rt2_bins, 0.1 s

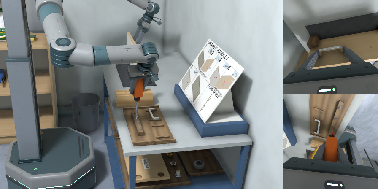R 451 -533 177, -9 48 -87, -98 -18 0, 42. L 575 205 147, -43 0 -90, -2 -100 0, 105. Base. Camera 160 -1990 902, 19 87 -45, 98 -20 3

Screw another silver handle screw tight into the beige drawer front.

0 128 128 128 128 128 128 192 128 128 128 128 128 128 65 128 128 128
